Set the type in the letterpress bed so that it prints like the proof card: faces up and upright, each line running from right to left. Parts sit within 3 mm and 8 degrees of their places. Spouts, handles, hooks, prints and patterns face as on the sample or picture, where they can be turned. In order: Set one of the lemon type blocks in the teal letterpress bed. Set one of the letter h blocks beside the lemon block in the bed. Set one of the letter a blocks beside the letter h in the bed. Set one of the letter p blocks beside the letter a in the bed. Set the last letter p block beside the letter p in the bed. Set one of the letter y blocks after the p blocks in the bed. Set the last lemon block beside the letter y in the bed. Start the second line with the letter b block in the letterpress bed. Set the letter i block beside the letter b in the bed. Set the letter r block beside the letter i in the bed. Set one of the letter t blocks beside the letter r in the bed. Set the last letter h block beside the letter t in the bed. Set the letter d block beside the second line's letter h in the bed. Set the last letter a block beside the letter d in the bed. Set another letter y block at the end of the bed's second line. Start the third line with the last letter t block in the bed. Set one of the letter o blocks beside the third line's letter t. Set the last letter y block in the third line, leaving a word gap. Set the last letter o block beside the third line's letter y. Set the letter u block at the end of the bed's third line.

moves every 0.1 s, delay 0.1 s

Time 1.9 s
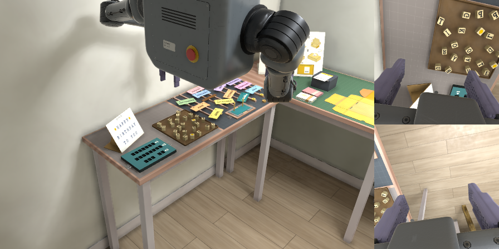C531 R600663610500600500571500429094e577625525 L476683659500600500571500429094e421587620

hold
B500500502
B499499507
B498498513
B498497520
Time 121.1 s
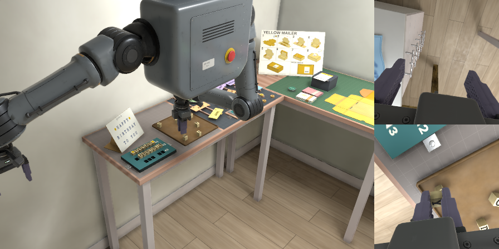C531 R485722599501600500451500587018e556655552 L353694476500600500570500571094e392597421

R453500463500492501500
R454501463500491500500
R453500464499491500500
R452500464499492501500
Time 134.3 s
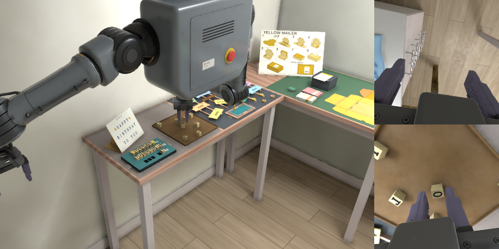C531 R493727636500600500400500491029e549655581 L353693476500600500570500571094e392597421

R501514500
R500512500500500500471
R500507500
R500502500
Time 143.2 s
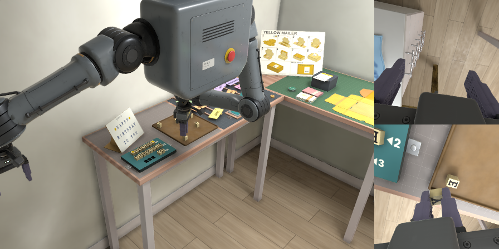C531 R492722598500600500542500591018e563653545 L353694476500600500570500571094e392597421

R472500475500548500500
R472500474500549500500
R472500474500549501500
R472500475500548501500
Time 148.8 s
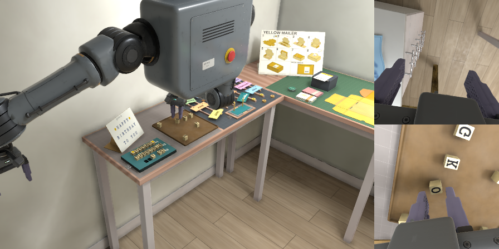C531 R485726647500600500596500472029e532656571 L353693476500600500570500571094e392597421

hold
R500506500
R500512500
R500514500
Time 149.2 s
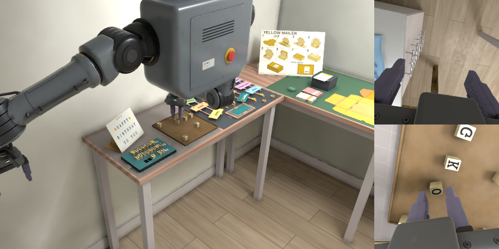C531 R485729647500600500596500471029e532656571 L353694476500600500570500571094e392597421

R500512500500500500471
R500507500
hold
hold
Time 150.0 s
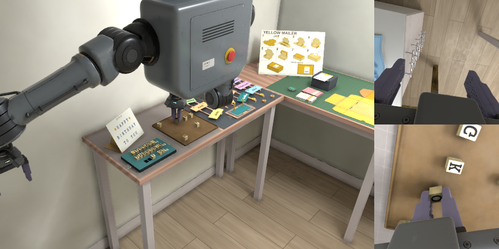C531 R485729647500600500596500471018e531656571 L353693476500600500570500571094e392597421

R498479494
R494484484500503500500
R490491472499505500500
R485497458499507500500
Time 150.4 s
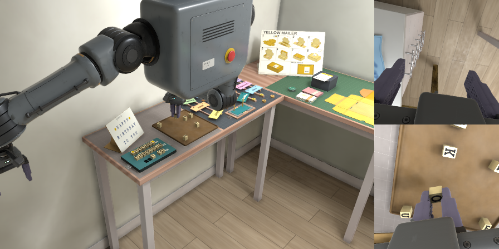C531 R483722640500600500594500467018e535657567 L353694476500600500570500571094e392597421

R482499449500509500500
R480500445500509500500
R480501445500509500500
R479501444500510500500
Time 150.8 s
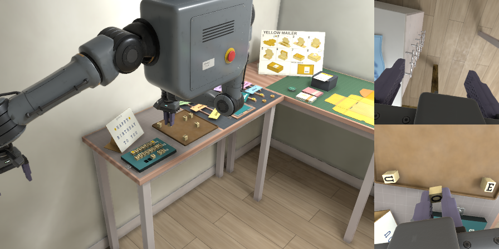C531 R474722616500600501589500454018e542657560 L353693476500600500570500571094e392597421

R480500444499510500500
R480500444499510500500
R479500445500510500500
R479500445500509500500
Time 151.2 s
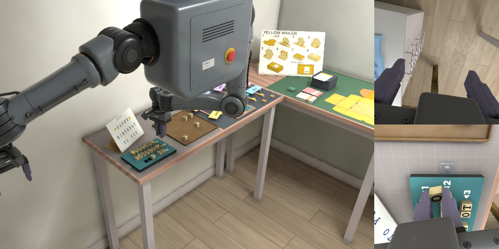C531 R466722591500600501581500441018e546657559 L353694476500600500570500571094e392597421

R480500445499509500500
R482501449499509500500
R484502456500507500500
R489506469500505500500
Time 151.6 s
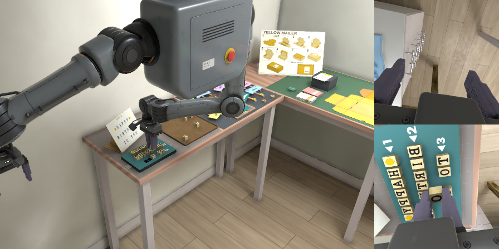C531 R457723567500600501572500430018e541657559 L353693476500600500570500571094e392597421

R493510483500503501500
R498511493
R500509498e501500492
R500505500e501500498
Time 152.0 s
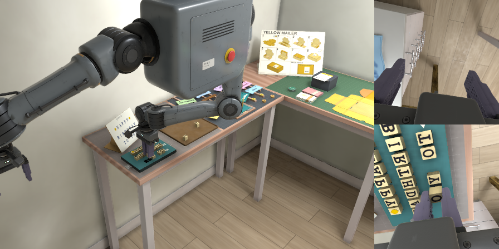C531 R456727564500600500571500429018e540657554 L353694476500600500570500571094e392597421

Re501500500
hold
hold
R500502500
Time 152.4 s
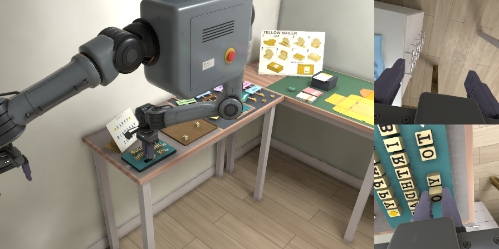C531 R456727564500600500571500429018e540657554 L353693476500600500570500571094e392597421

R499505500
R499506499
R500506500
R501508500
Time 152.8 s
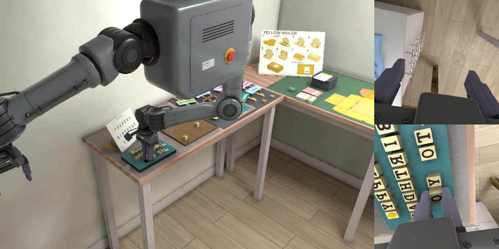C531 R456730564500600501571501429018e539657552 L353694476500600500570500571094e392597421

R500509500
R500505499499500500500
R500501500
hold
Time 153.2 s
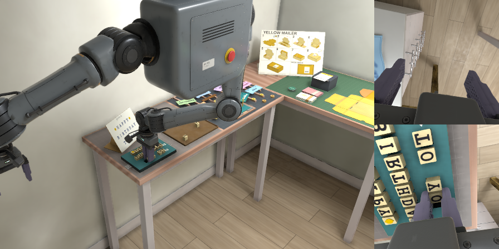C531 R456732564500600500571500429018e539657550 L353693476500600500570500571094e392597421

hold
R500500500500500500511
hold
hold
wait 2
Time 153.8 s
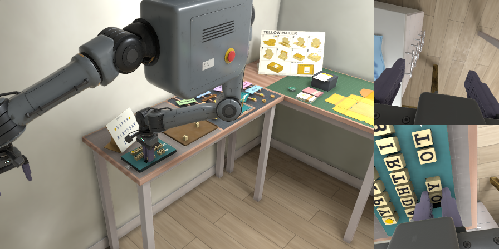C531 R456732564500600500571500429029e539657550 L353694476500600500570500571094e392597421

hold
R500497500
R500491500
R500486504
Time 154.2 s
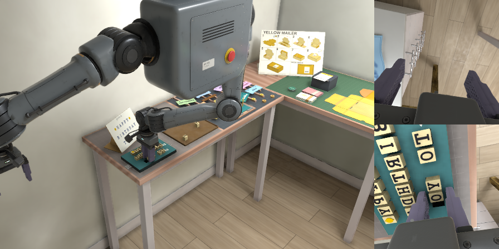C531 R456729564500600500571500429029e539657551 L353693476500600500570500571094e392597421

R501483511500499500500
R502485524500498500500
R504491541500496500500
R506497555500495499500
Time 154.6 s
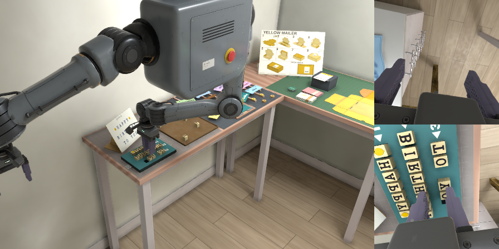C531 R457724578500600500574500432029e541657557 L353693476500600500570500571094e392597421

R507499562500495499500
R506500565500495500500
R506500565500494500500
R507500565500494500500
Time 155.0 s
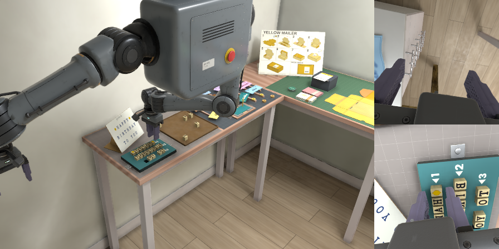C531 R460724607500600499579499439029e535657561 L353693476500600500570500571094e392597421

R507500566501494500500
R506501562501495500500
R505503557500495500500
R504504544500496500500
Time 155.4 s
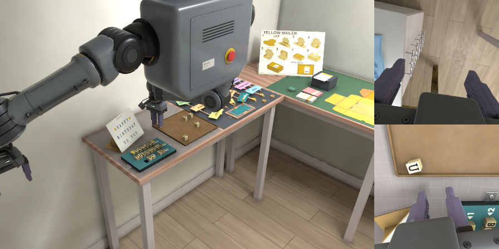C531 R462725633500600499584499445029e526655570 L353693476500600500570500571094e392597421

R503504527501498500500
R502504513501499500500
R501502505
hold
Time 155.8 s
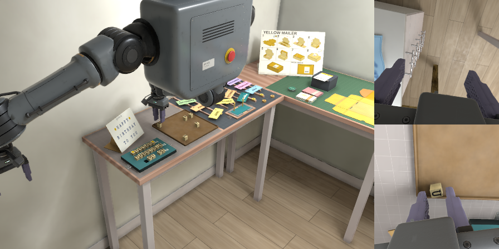C531 R463726638500600500585500447029e523654574 L353693476500600500570500571094e392597421

R500500500
hold
R500504500
R500509500
R500513500
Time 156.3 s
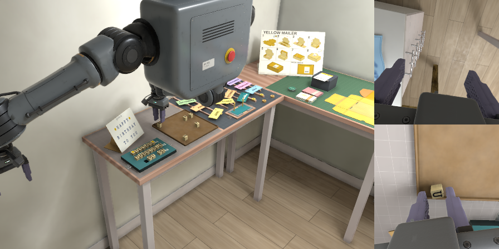C531 R463728638500600500585500447029e522654574 L353694476500600500570500571094e392597421

R500513500
R500509499500500500471
R500504499
hold
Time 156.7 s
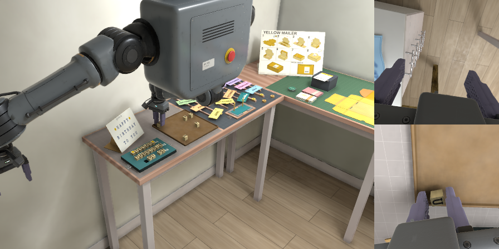C531 R463732638500600500585500447029e521654574 L353693476500600500570500571094e392597421

hold
hold
hold
R500497500
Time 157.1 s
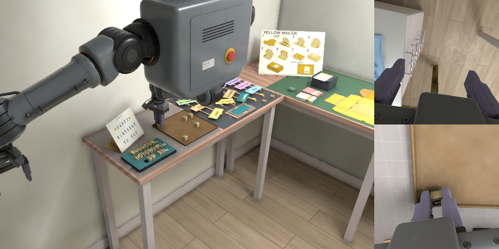C531 R463732638500600500585500447018e521654574 L353694476500600500570500571094e392597421

R500491500
R500484500500499500500
R500479498500497500500
R499480492500491500500
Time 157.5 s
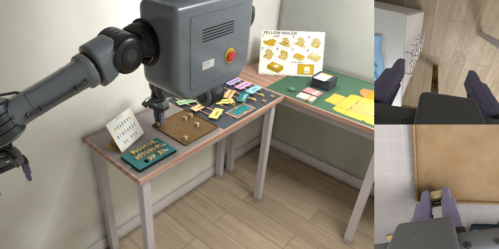C531 R463727638500600500585500448018e523654574 L353693476500600500570500571094e392597421

R497487482500480500500
R496495470499469500500
R495498461499459500500
R494500457500453500500
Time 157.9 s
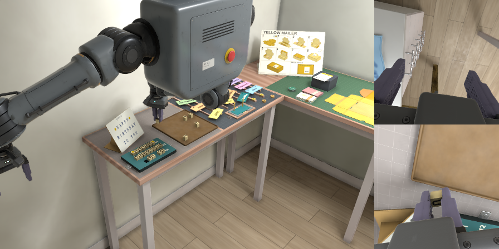C531 R461722628500600500598500482018e530656569 L353693476500600500570500571094e392597421

R494501455500451500500
R493500454499451500500
R493500454499451500500
R493500455499451500500
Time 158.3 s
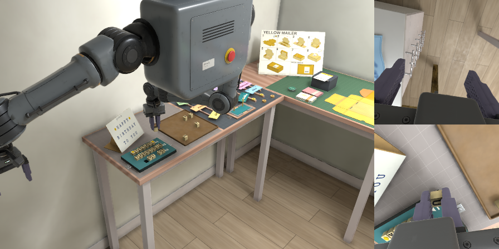C531 R458722606500600500579499562018e538657563 L353693476500600500570500571094e392597421

R494500455499451500500
R493500455500451501500
R494501454500451500500
R494500455499451500500
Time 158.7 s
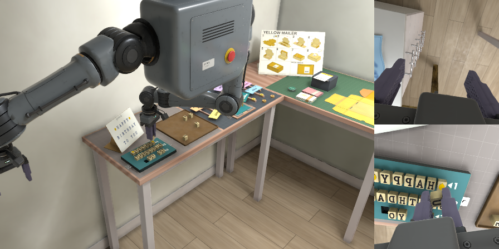C531 R456722588500600501523499597018e542657562 L353694476500600500570500571094e392597421

R493500455499451500500
R493500456499454500500
R494501461500458500500
R495504470500467500500
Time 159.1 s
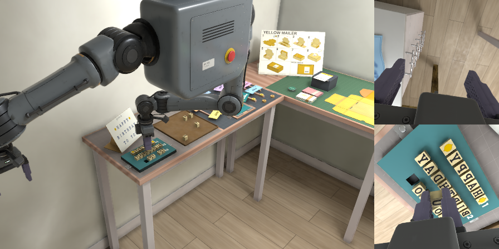C531 R454722568500600500453500588018e541657563 L353694476500600500570500571094e392597421

R497509481499479500500
R499511490499489500500
R500510496
R500507500
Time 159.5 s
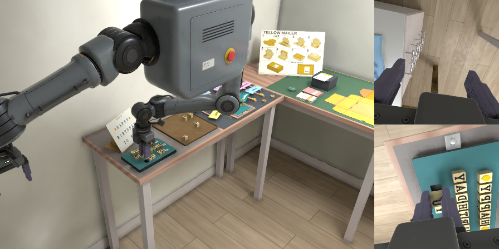C531 R453726560500600500429500571018e539657565 L353693476500600500570500571094e392597421

R500503501
R500501501
hold
hold
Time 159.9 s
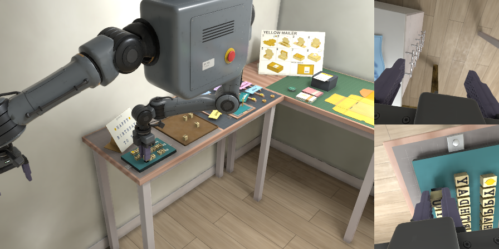C531 R453727561500600500430500571018e539657566 L353694476500600500570500571094e392597421

R500502501
R500505500
R500506500
R500506500e496499507
R500508500
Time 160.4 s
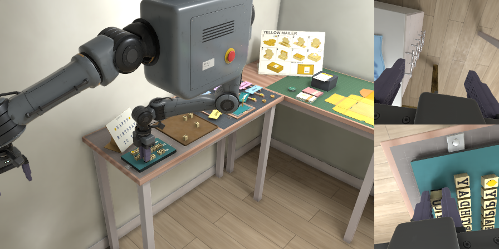C531 R453730561500600500430500571018e538657568 L353693476500600500570500571094e392597421

R500508500
R500505500
hold
hold
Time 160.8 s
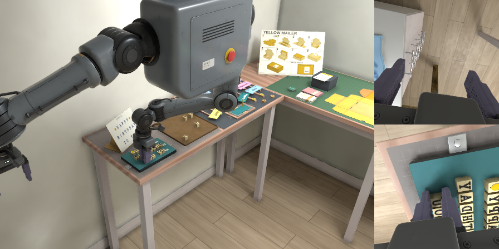C531 R453732561500600500430500571018e537657569 L353694476500600500570500571094e392597421

R500501500500500500512
hold
hold
hold
R500499500
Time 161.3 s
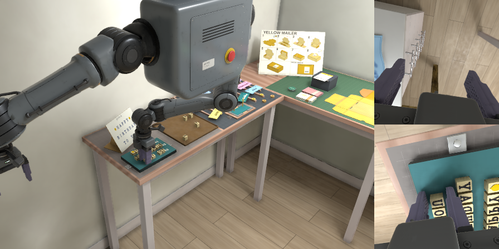C531 R453732561500600500430500571030e537657569 L353694476500600500570500571094e392597421

R500496500
R500491499
R500485499
R501480499500500500530
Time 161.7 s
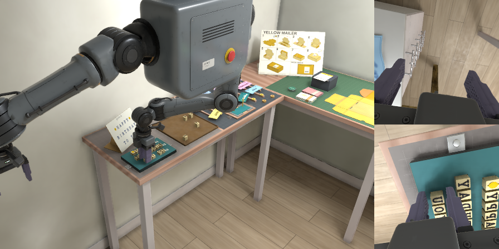C531 R453727561500600500430500571030e538657567 L353693476500600500570500571094e392597421

R502476498
R503475496
R505475495
R506478494
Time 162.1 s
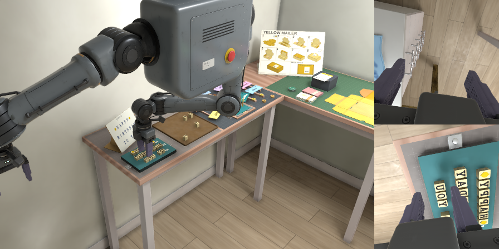C531 R454717559500600500430500571057e541657559 L353693476500600500570500571094e392597421

R506484494
R505489496
R503495498
hold
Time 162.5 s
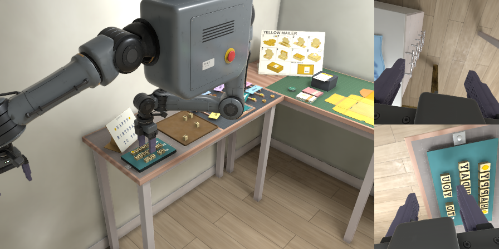C531 R456712557500600500430500571060e543657554 L353694476500600500570500571094e392597421

R500500500
hold
hold
hold
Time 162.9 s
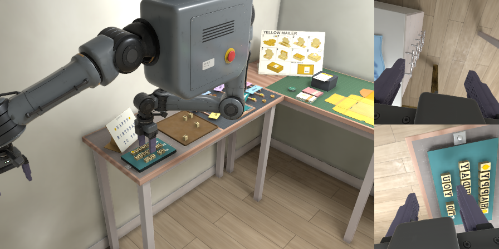C531 R456712557500600500430500571060e543657554 L353694476500600500570500571094e392597421

hold
hold
hold
hold
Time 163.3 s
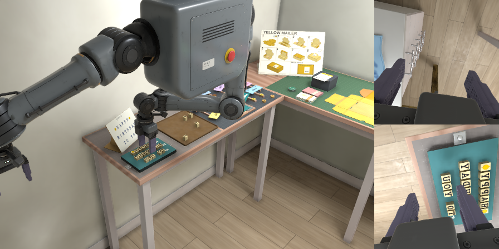C531 R456712557500600500430500571060e543657554 L353694476500600500570500571094e392597421

done
